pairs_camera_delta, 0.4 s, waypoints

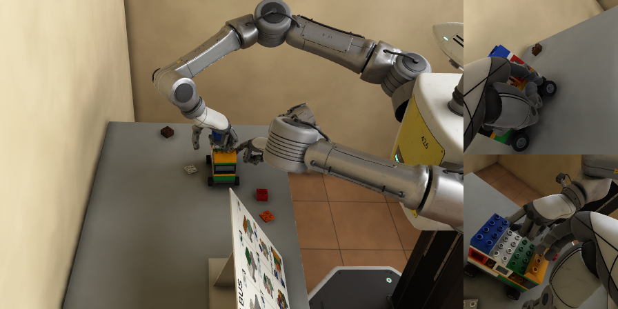R -57 -26 1425, -14 71 70, 99 5 15, 67, tips 12 9 134, 26 92 136, 7 92 136, -11 43 71. L 58 40 1547, -39 71 58, 80 58 -18, 0, tips 27 -85 102, 31 -119 131, 5 -44 70, -11 -41 63. Base. Camera 1076, 6 -75 -66

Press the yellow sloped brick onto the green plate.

R: position x=+1 y=+5 z=+4 grip=-1 thumb thumb_x=+0 thumb_y=-1 thumb_z=+0 index index_x=+0 index_y=+0 index_z=+0 middle middle_x=+0 middle_y=+0 middle_z=+0 ring ring_x=+0 ring_y=+0 ring_z=+0 | L: position x=-2 y=+7 z=+5 rotation rx=+0.1 ry=+0.0 rz=+0.1 thumb thumb_x=+0 thumb_y=+0 thumb_z=+1 middle middle_x=+0 middle_y=+0 middle_z=-1 ring ring_x=+0 ring_y=+0 ring_z=+0 | base forward=+0 left=+0 turn_left=+0.0
